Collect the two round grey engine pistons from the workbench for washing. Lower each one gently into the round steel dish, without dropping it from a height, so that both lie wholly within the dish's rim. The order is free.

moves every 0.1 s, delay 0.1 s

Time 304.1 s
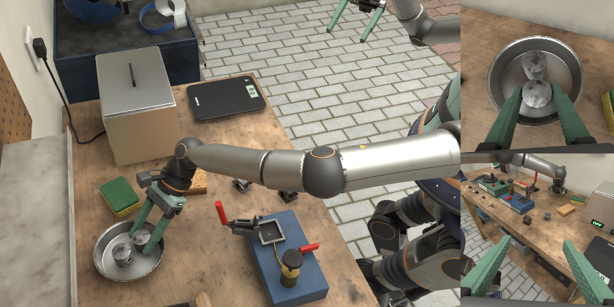C547 R572644484450546427419504558080e648671535 L449704371450574455433500575053e539638365

hold
L501498501
L503490503
L505480505
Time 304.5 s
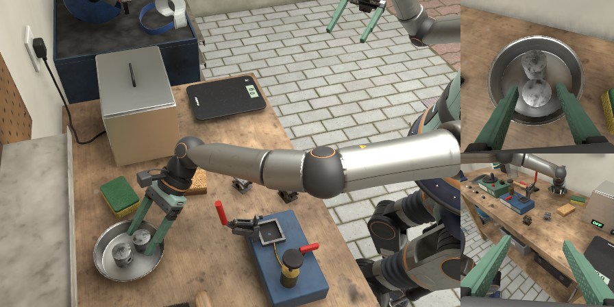C547 R572645484450546427419504558080e648671535 L450702371450574455433500575058e539637364

L508471508
L511464509
L512461510
L511462510
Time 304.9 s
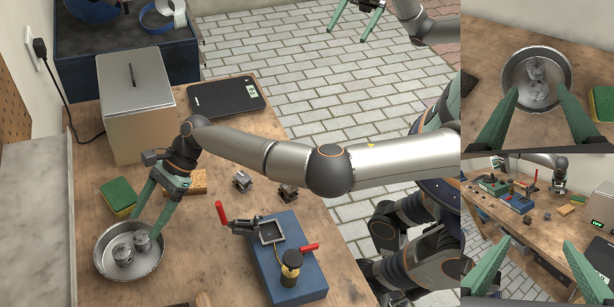C547 R572644484450546427419504558080e648671535 L454688375450574455434500575058e540629359

L510466510
L509471508
L507478507
L505485505
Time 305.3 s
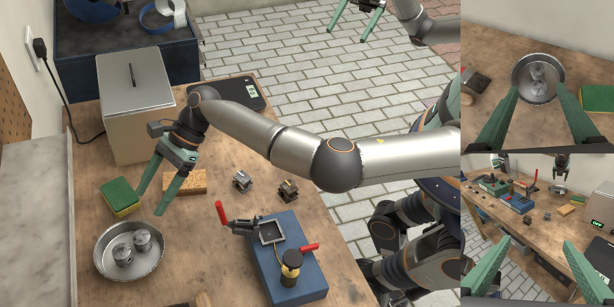C547 R572644484450546427419504558080e648671535 L458675378450574455434500575058e540624358

L503492502
hold
hold
L499501500
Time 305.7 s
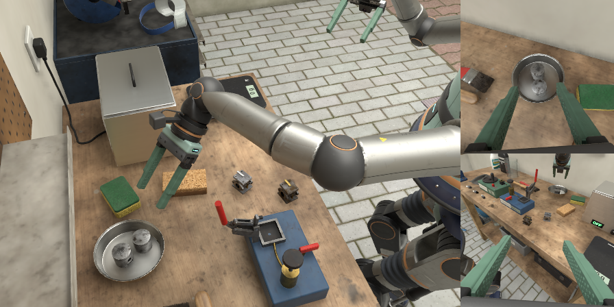C547 R572644484450546427419504558080e648671535 L459673379450574455434500575058e541623357

hold
hold
hold
hold
